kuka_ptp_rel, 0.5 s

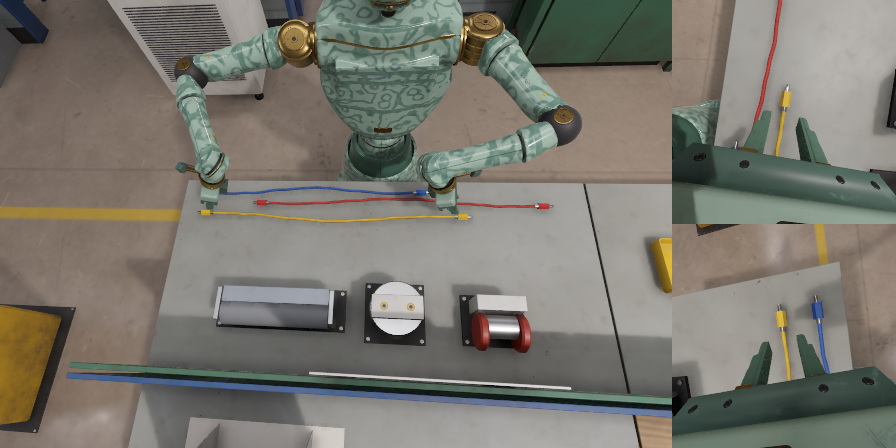R joints 67 81 -66 107 -155 111 -103, 430 -530 93, 6 -39 -92, -100 -7 -4, 36. L joints 101 34 -104 115 -145 126 -57, 434 207 93, 4 41 -91, 100 -6 1, 36. Torso joints 289. Base. Camera 910 -29 1104, -37 -10 -92, -5 100 -8

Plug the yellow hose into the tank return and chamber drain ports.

R: PTP_REL {A1 -0.94, A2 -1.32, A3 -1.52, A4 -4.25, A5 -1.96, A6 -1.78, A7 -2.89}
L: PTP_REL {A1 1.09, A2 -1.96, A3 -5.30, A4 -1.60, A5 0.86, A6 -2.06, A7 1.57}
SET_torso({t1 1.3})
